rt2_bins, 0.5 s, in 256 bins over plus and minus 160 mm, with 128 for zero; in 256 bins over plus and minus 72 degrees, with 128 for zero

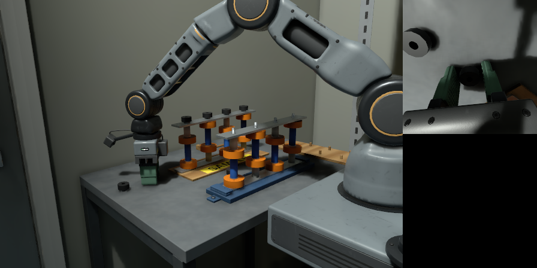R 523 235 876, 0 0 -100, 77 -63 0, 36. Base. Camera -170 634 1182, 75 -62 -25, -64 -77 -3

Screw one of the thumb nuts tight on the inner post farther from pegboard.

0 128 128 133 128 128 128 254 128 128 128
